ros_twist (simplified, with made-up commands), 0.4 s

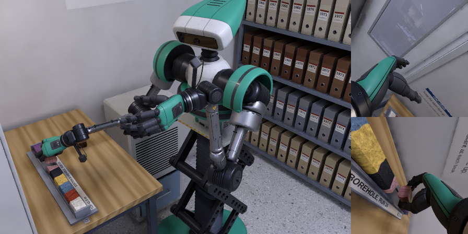R 578 -412 77, 3 -70 -71, 99 -7 11, 41, tips 16 17 124, 24 74 126, 6 73 125, -10 43 56, -22 42 51. L 493 172 519, 62 -78 -12, -78 -63 8, 96, tips 15 12 123, 21 -106 124, 4 -106 125, -13 -107 122, -28 -104 102. Base. Camera 878 802 924, -56 -66 -51, -76 65 -1

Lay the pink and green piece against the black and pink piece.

right_twist: {linear: {x: 0.005, y: -0.005, z: -0.001}, angular: {x: 0.00, y: 0.00, z: 0.00}}
right_gripper: {position: 0.026}
right_thumb: {thumb_x: -0.002, thumb_y: 0.002, thumb_z: 0.000}
right_index: {index_x: 0.000, index_y: 0.000, index_z: 0.000}
right_middle: {middle_x: 0.000, middle_y: 0.000, middle_z: 0.000}
right_ring: {ring_x: 0.000, ring_y: 0.000, ring_z: 0.000}
right_little: {little_x: 0.000, little_y: 0.000, little_z: 0.000}
left_twist: {linear: {x: 0.000, y: 0.000, z: 0.000}, angular: {x: 0.00, y: 0.00, z: 0.00}}
left_gripper: {position: 0.096}
left_thumb: {thumb_x: 0.000, thumb_y: 0.000, thumb_z: 0.000}
left_index: {index_x: 0.000, index_y: 0.000, index_z: 0.000}
left_middle: {middle_x: 0.000, middle_y: 0.000, middle_z: 0.000}
left_ring: {ring_x: 0.000, ring_y: 0.000, ring_z: 0.000}
left_little: {little_x: 0.000, little_y: 0.000, little_z: 0.000}
cmd_vel: {linear: {x: 0.000, y: 0.000}, angular: {z: 0.000}}
